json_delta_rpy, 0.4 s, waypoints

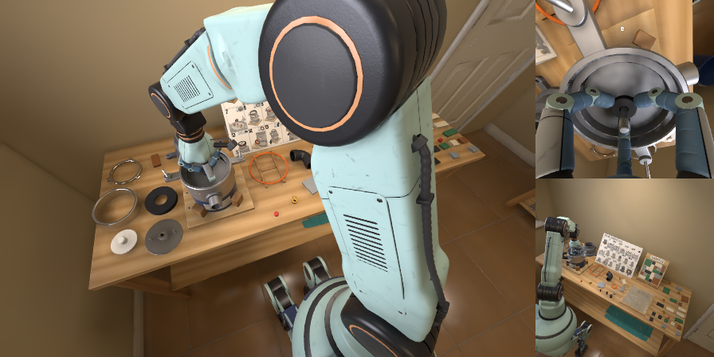R 439 193 142, 1 1 -100, -57 82 0, 30, tips 0 -24 132, 20 10 132, -20 11 132. Base. Camera 42 180 637, 50 -23 -83, -42 -91 0

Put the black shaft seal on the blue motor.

{"arm": {"position": {"x": -0.2, "y": -0.2, "z": -9.4}, "rotation": {"roll": 0.1, "pitch": 0.2, "yaw": -0.2}, "grip": 0.10, "thumb": {"thumb_x": 0.0, "thumb_y": 2.0, "thumb_z": -1.0}, "index": {"index_x": -1.3, "index_y": -1.5, "index_z": -1.2}, "middle": {"middle_x": 3.0, "middle_y": -2.5, "middle_z": -2.0}}}
